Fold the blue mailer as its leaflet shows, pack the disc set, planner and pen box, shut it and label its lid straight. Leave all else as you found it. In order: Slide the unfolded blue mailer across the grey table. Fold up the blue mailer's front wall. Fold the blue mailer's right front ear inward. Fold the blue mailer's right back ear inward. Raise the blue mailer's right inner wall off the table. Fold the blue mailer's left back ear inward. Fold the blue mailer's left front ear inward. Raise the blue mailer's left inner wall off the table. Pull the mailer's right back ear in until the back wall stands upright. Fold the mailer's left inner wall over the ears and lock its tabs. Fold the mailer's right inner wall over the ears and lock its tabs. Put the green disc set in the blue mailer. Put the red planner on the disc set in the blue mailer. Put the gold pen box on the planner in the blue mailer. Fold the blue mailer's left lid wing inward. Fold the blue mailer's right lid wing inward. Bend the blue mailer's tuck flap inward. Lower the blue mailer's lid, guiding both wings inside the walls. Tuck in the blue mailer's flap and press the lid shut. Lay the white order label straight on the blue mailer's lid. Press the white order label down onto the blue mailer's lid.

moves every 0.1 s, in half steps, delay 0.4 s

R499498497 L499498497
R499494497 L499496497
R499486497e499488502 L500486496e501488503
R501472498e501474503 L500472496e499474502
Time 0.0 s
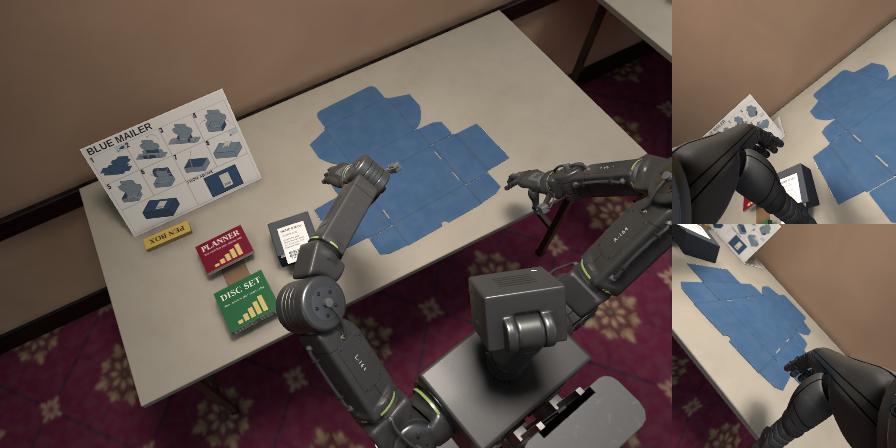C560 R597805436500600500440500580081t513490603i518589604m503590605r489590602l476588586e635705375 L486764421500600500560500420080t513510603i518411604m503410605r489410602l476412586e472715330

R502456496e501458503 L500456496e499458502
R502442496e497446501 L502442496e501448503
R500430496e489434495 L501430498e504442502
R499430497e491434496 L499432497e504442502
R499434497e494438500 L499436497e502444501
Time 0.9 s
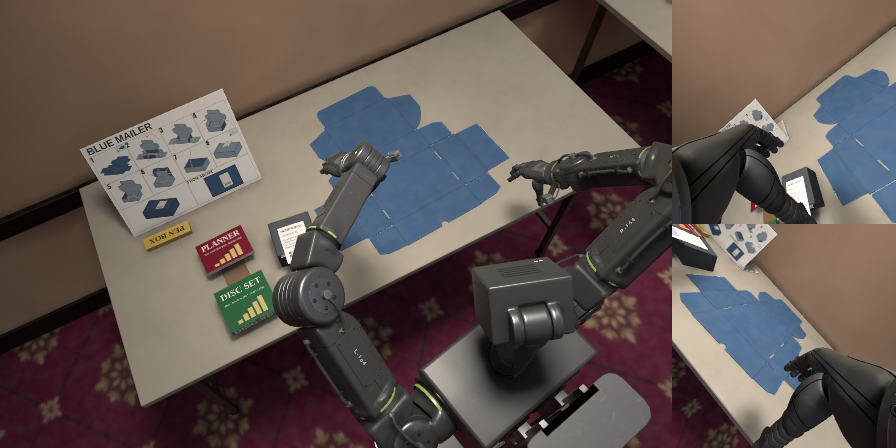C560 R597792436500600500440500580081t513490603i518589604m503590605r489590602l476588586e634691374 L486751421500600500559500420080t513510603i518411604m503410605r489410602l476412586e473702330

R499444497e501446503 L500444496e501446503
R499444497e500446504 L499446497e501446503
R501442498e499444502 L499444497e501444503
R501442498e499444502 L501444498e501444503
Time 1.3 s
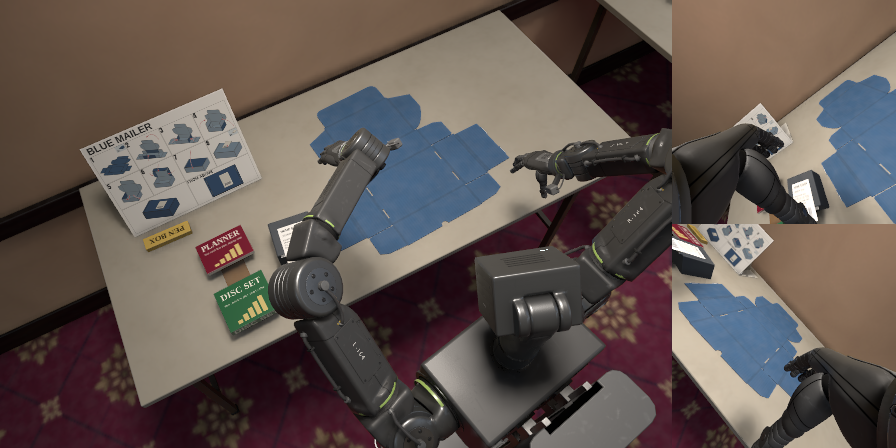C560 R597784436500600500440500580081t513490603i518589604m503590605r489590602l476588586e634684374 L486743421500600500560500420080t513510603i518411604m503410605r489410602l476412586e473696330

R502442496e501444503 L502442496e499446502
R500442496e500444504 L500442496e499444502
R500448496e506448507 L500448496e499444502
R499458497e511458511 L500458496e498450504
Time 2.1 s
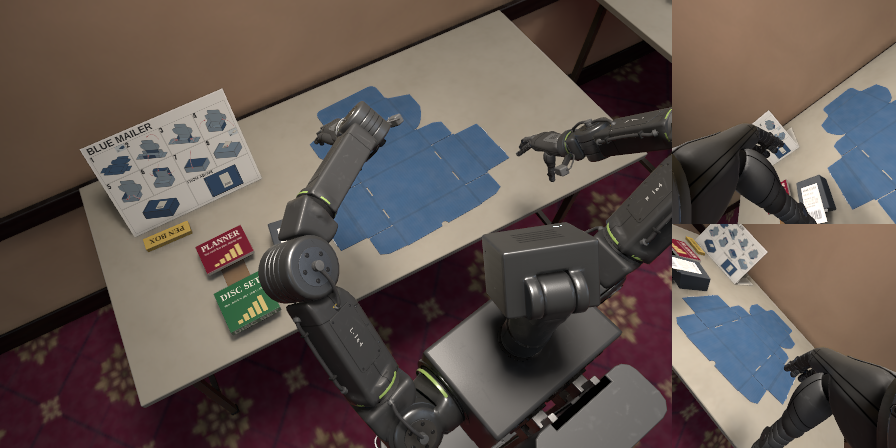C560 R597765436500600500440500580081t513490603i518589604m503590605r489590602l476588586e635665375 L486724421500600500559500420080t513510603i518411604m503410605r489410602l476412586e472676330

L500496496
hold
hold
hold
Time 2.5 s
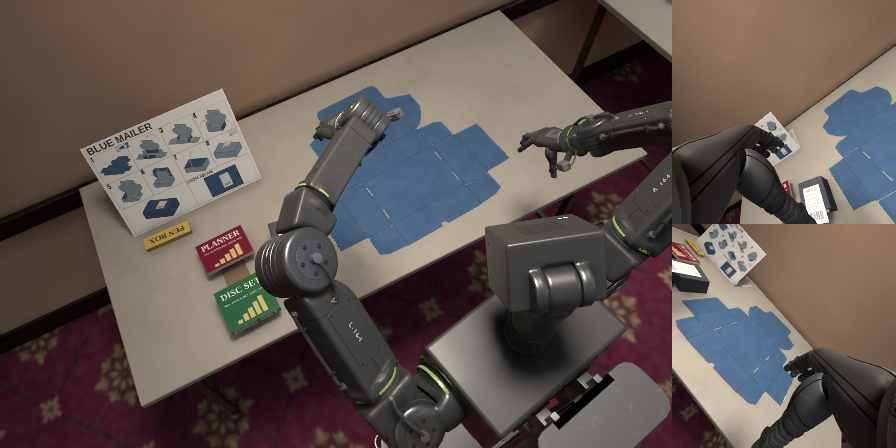C560 R597763436500600500440500580081t513490603i518589604m503590605r489590602l476588586e636664375 L486722421500600500559500420080t513510603i518411604m503410605r489410602l476412586e472674330

B501496498
B502488495
B503477490
B504466486
B506457482
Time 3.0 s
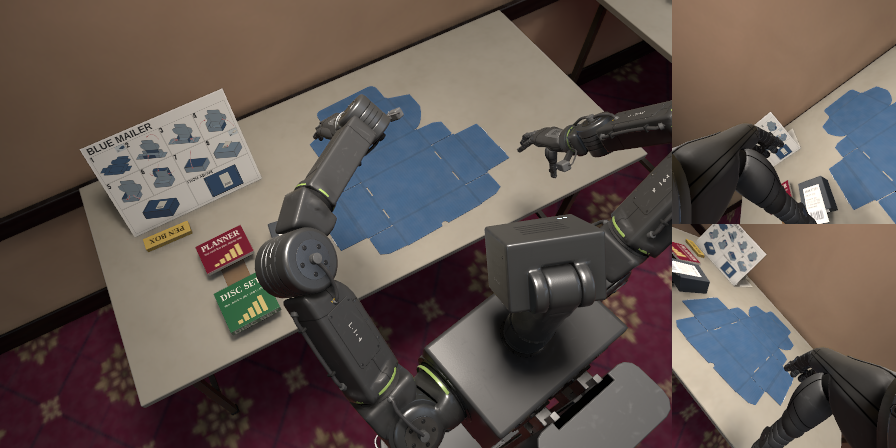C560 R597763436500600500440500580081t513490603i518589604m503590605r489590602l476588586e635663375 L486722421500600500560500420080t513510603i518411604m503410605r489410602l476412586e472674330

B507450479
B507445476
B507443475
B507443475
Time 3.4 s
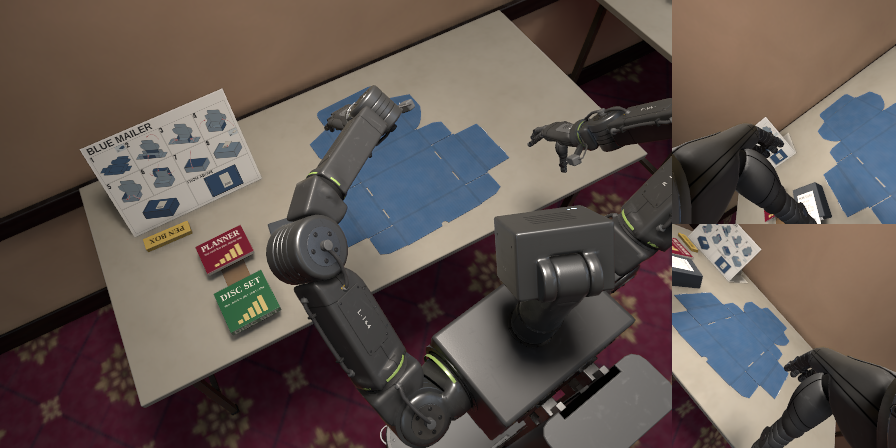C560 R608763442501600500443500582081t513490603i518589604m503590605r489590602l476588586e648663382 L497722430500600500557500418080t513510603i518411604m503410605r489410602l476412586e484674344

B507446477
B506450479
B506457481
B505466485
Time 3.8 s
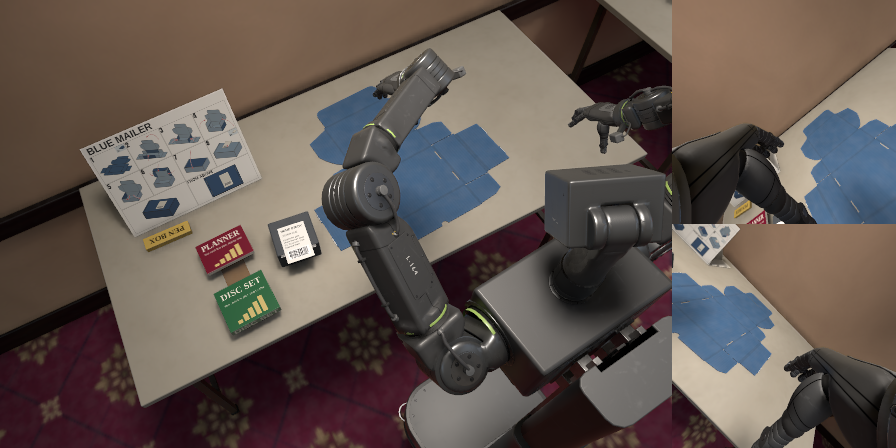C560 R632763454500600500448500586081t513490603i518589604m503590605r489590602l476588586e666663390 L521722449500600500552500414080t513510603i518411604m503410605r489410602l476412586e499674360

B503476490
B502487495
hold
hold
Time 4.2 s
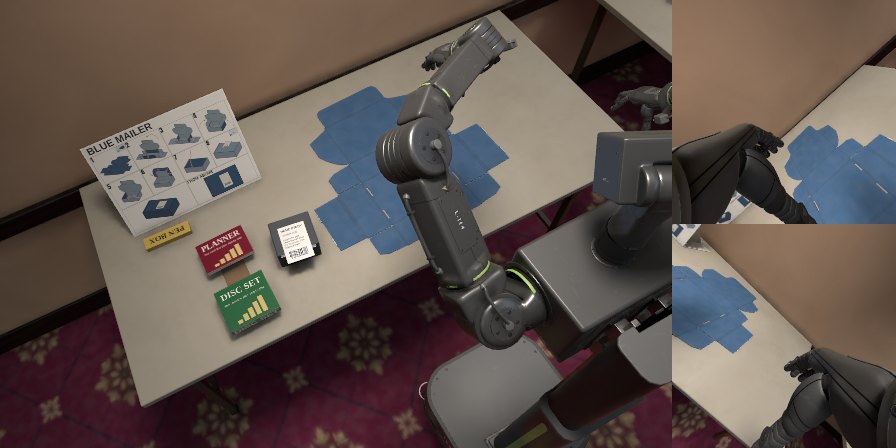C560 R658763464500600500454500589081t513490603i518589604m503590605r489590602l476588586e687663397 L547722467500600500546500411080t513510603i518411604m503410605r489410602l476412586e518674379

hold
hold
hold
hold
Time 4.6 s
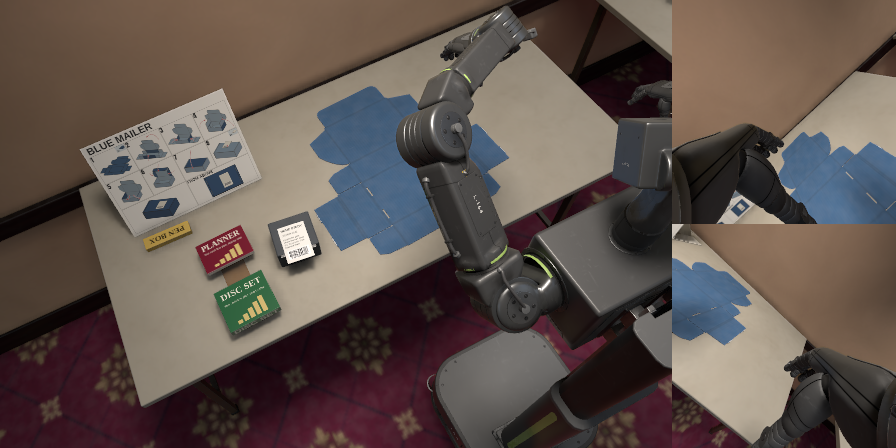C560 R666763467500600500456500590081t513490603i518589604m503590605r489590602l476588586e693663400 L555722471500600500544500410080t513510603i518411604m503410605r489410602l476412586e524674384

hold
hold
hold
hold
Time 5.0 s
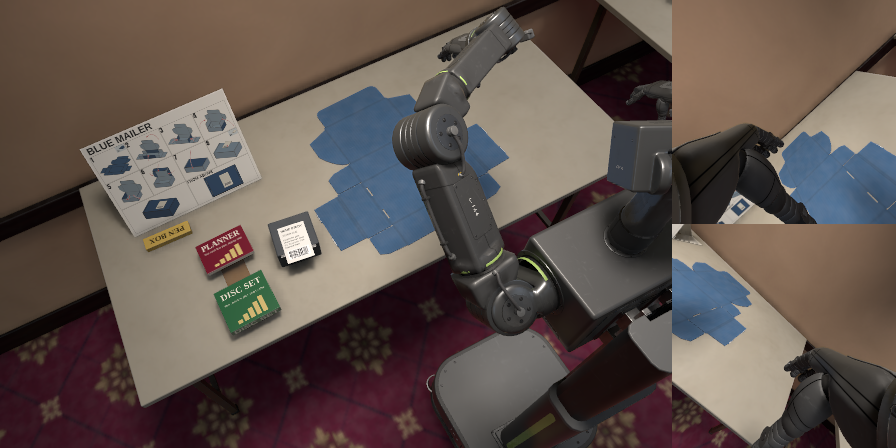C560 R666763466500600500456500590081t513490603i518589604m503590605r489590602l476588586e693663400 L554722471500600500544500410080t513510603i518411604m503410605r489410602l476412586e525674384

hold
hold
L502500496501500498500
L506504496499498491500
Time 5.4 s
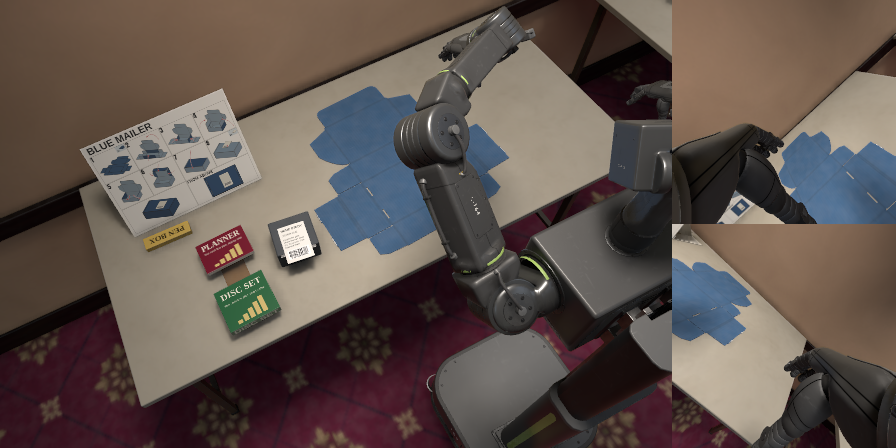C560 R666763466500600500456500590081t513490603i518589604m503590605r489590602l476588586e693663400 L554722471500600500544500410080t513510603i518411604m503410605r489410602l476412586e525674384

L518510499500494478500
L535518499499490461500e492516510
L555522503497482440500e487522512
L574524504495474418500e481530514
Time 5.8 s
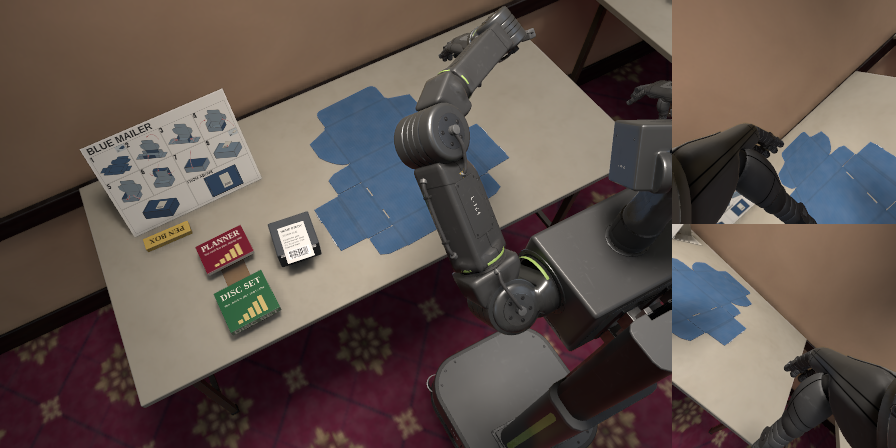C560 R666763466500600500456500590081t513490603i518589604m503590605r489590602l476588586e693663400 L554722471500600500544500410080t513510603i518411604m503410605r489410602l476412586e525674384

L588518508490464399500e475540518
L596504514483452378500e470550520
L597486521475440360500e465558522
L586464533463426342500e460568523
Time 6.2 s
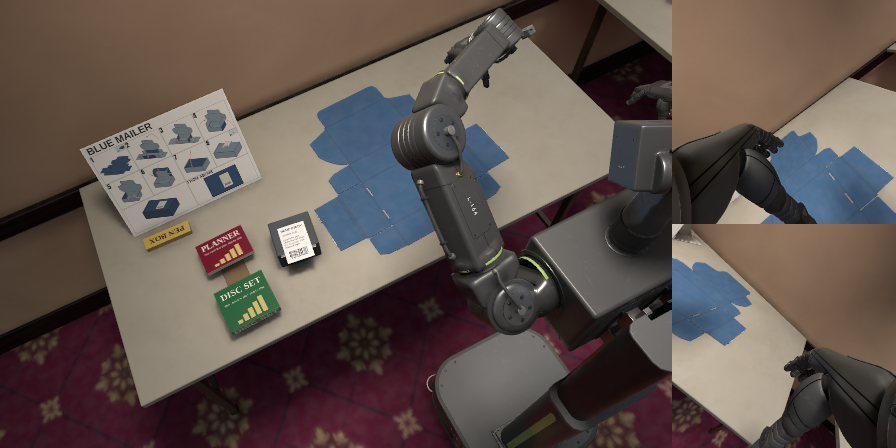C560 R666763466500600500456500590081t513490603i518589604m503590605r489590602l476588586e693663400 L560725472517599499548491413080t513510603i518411604m503410605r489410602l476412586e523676385

L562444549452414329500e457576519
L524430568435404315500e457586519
L475428587418396304500e455594514
L419444603403390294500e456602512
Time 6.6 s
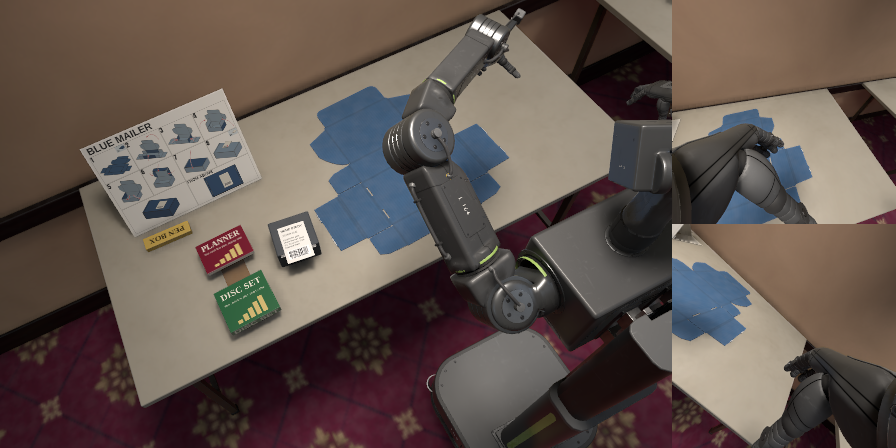C560 R666763466500600500456500590081t513490603i518589604m503590605r489590602l476588586e693663400 L576726474570571503550454426080t513510603i518411604m503410605r489410602l476412586e519682388

L361480611388386283500e455608505
L312534609377384274500e457612500
L278600592368384268500
L267670562364384262500
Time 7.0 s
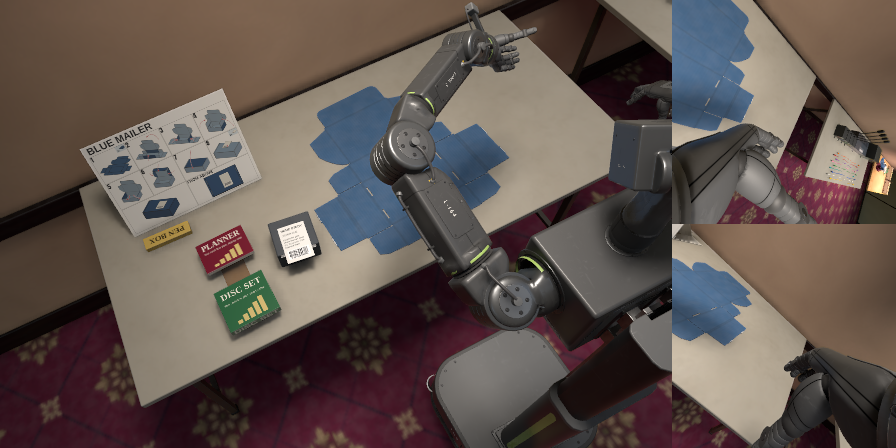C560 R666763466500600500456500590081t513490603i518589604m503590605r489590602l476588586e693663400 L585714485592492538505406466080t513510603i518411604m503410605r489410602l476412586e513694391

L277730521361382261500
L305774476362378262500
L337792433366374268500
L367786398373370279500e478608463
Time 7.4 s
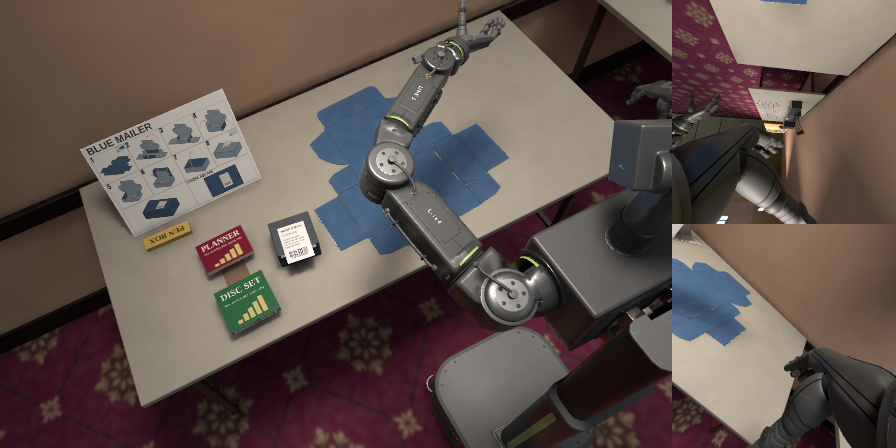C560 R666763466500600500456500590081t513490603i518589604m503590605r489590602l476588586e693663400 L558713504511468594415448493080t513510603i518411604m503410605r489410602l476412586e506711392

L385760375380370293500e482598456
L400724364390372305500e484588455
L418686362400378318500e489582454
L434648367410386329500e491576453
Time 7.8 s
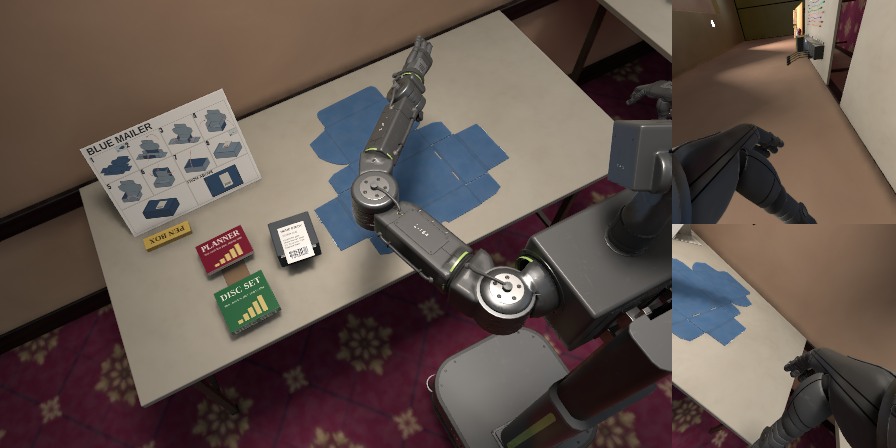C560 R666763466500600500456500590081t513490603i518589604m503590605r489590602l476588586e693663400 L521761503474574562447543427080t513510603i518411604m503410605r489410602l476412586e500733386

L448614375420394342500e494568452
L455582388431404353500e496560453
L457558400442414363500e497554455
L456536413453424377500e498550458
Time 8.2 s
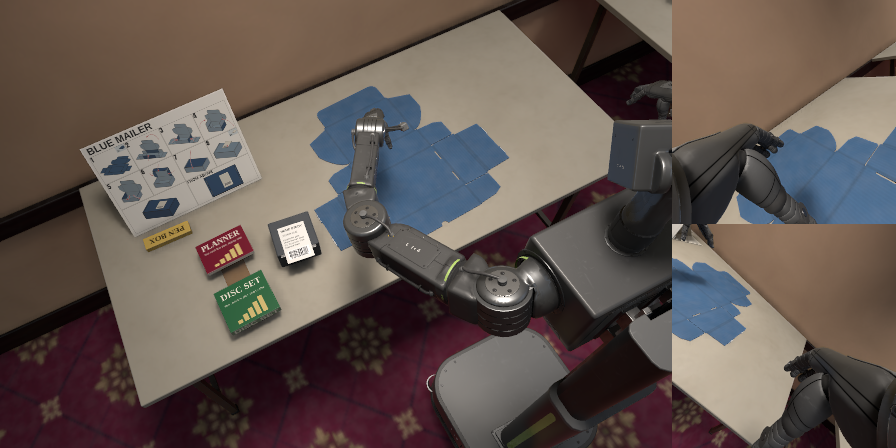C560 R666763466500600500456500590081t513490603i518589604m503590605r489590602l476588586e693663400 L508794484538591515531502405080t513510603i518411604m503410605r489410602l476412586e498744381

L453522424463434390500e500540463
L453510435472446406500
L456504445479456420500
L462500456485464437500
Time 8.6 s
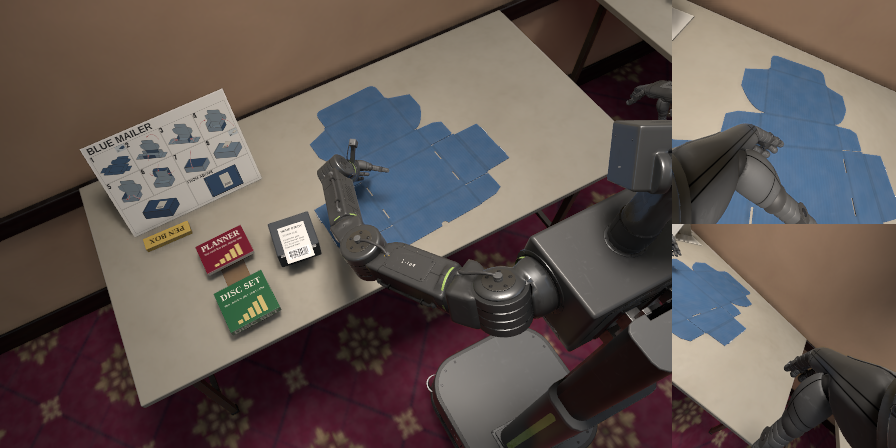C560 R666763466500600500456500590081t513490603i518589604m503590605r489590602l476588586e693663400 L501810464590534527543426449080t513510603i518411604m503410605r489410602l476412586e496756371

L471500466489474452500
L479498476495482470500
hold
L497498492499496493500
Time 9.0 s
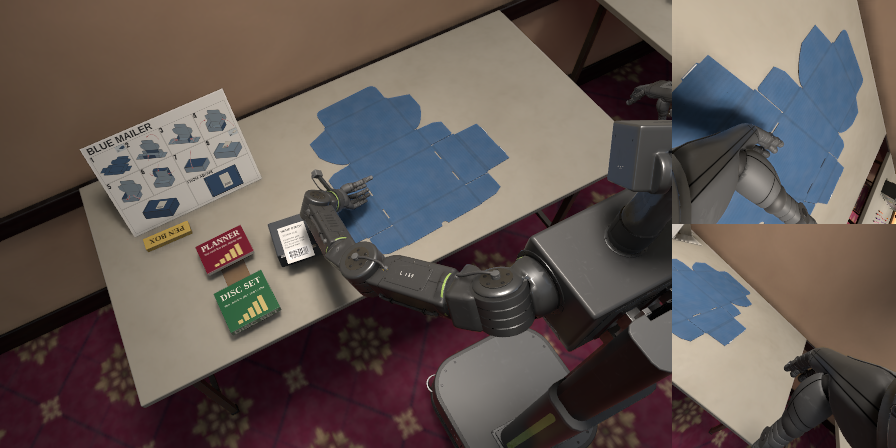C560 R666763466500600500456500590081t513490603i518589604m503590605r489590602l476588586e693663400 L494810456587497550514405470080t513510603i518411604m503410605r489410602l476412586e496760366

hold
hold
hold
hold
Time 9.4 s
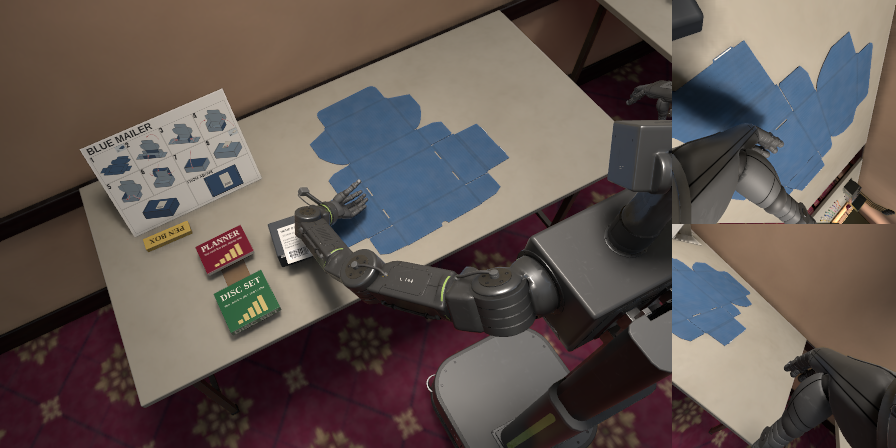C560 R665763466500600500456500590081t513490603i518589604m503590605r489590602l476588586e693663400 L490810452577482561497403475080t513510603i518411604m503410605r489410602l476412586e496763364

hold
L502496496
L502496494
hold
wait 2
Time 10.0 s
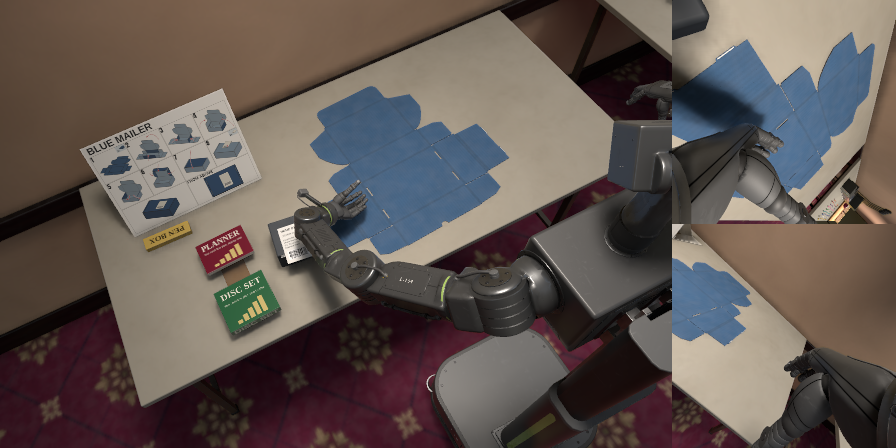C560 R666763466500600500456500590081t513490603i518589604m503590605r489590602l476588586e693663400 L490810452577481561496403476080t513510603i518411604m503410605r489410602l476412586e496763364

hold
hold
R504500502502500501500
R507502509503502503500
R511506520506504507500
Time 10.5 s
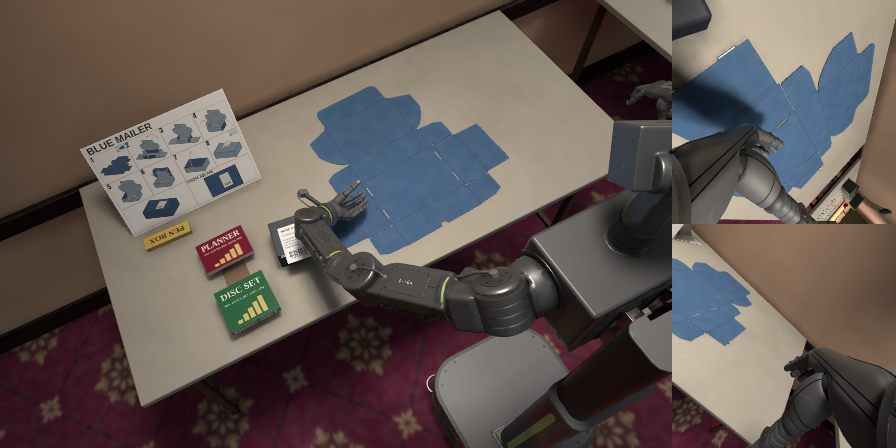C560 R666763466500600500456500590081t513490603i518589604m503590605r489590602l476588586e693663400 L490810452577481561496403476080t513510603i518411604m503410605r489410602l476412586e496763363

R518512531509506510500
R524522540510508513500
R528532548512510513500
R529544555513512516500
R524558562512514518500
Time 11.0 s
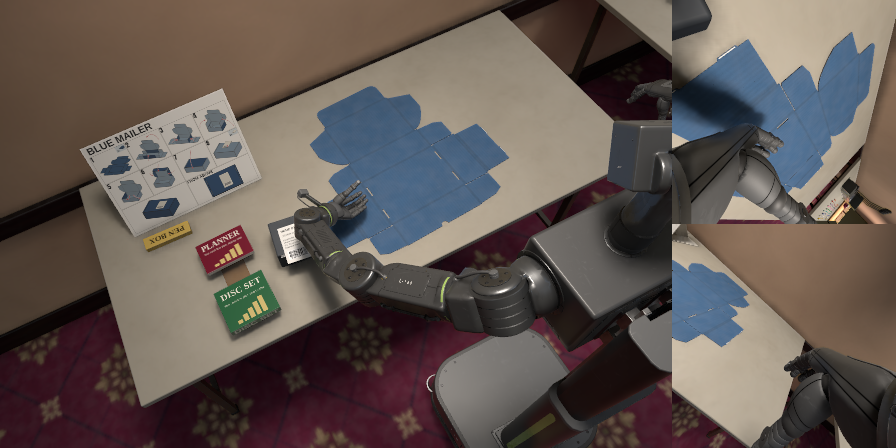C560 R667764469497600502457497590081t513490603i518589604m503590605r489590602l476588586e697667400 L490810451577481561496403476080t513510603i518411604m503410605r489410602l476412586e496763363

R518576566509514519500e573634532
R505596567508514518500
R486614566506512518500
R461632564501508518500e529684560
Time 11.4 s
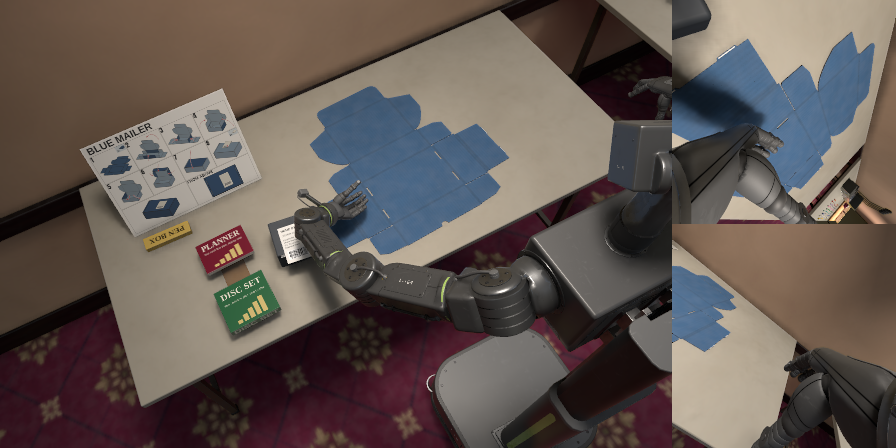C560 R671770478489599509463488592081t513490603i518589604m503590605r489590602l476588586e708679403 L490810452577481561496403476080t513510603i518411604m503410605r489410602l476412586e496763363

R429644562498502514500e505692571
R392652557495496513500e478696580
R355652548492490510500e445694587
R317644539491484507500e411684595
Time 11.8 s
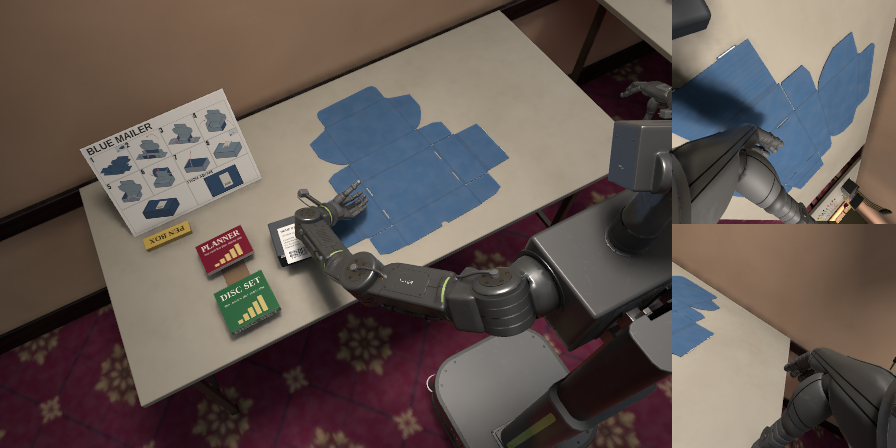C560 R671784488480597512470482594081t513490603i518589604m503590605r489590602l476588586e716697408 L490810452577481561496403476080t513510603i518411604m503410605r489410602l476412586e496763363

R282632529490476503500e382664596
R254612515494468500500e355644596
R234590499496462494500
R223568483499456491500
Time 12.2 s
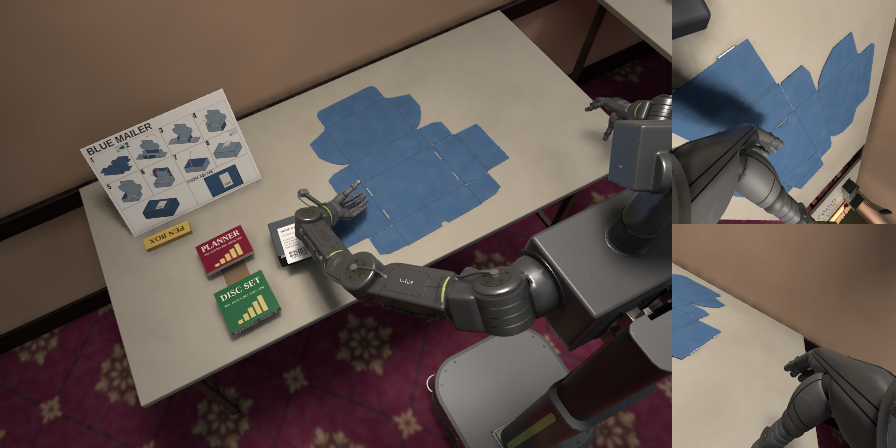C560 R655808497473596508470483594081t513490603i518589604m503590605r489590602l476588586e715727419 L490810452577481561496403476080t513510603i518411604m503410605r489410602l476412586e495763362

R222546466501454487500
R231526450502452486500
R245510436503452482500e300526543
R266496427506452481500e306506530
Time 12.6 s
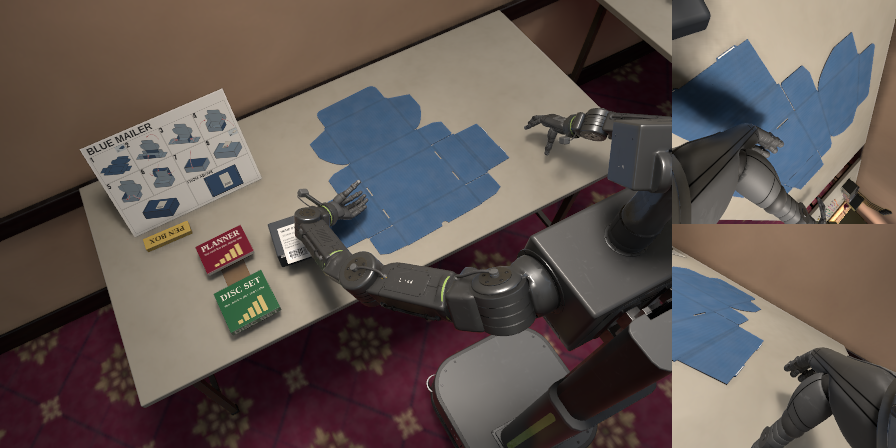C560 R617827499473596499454488588081t513490603i518589604m503590605r489590602l476588586e695751434 L490810452577481561496403476080t513510603i518411604m503410605r489410602l476412586e495763362

R289486424508454482500e318492516
R316478422509456482500e334484503
R341472424511460483500e353480494
R367470430511464485500e373478487
